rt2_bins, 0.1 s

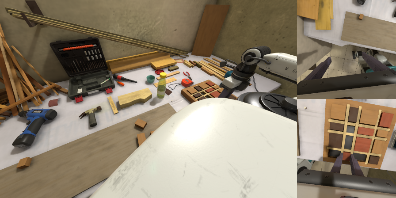R 91 -604 53, 0 0 -100, -34 -94 0, 29. L 330 330 225, 0 0 -100, 0 -100 0, 128. Base. Camera 125 -59 461, 48 -51 -71, -73 -68 0

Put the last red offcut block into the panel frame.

0 128 128 127 128 128 128 255 128 128 128 128 128 128 0 128 128 128
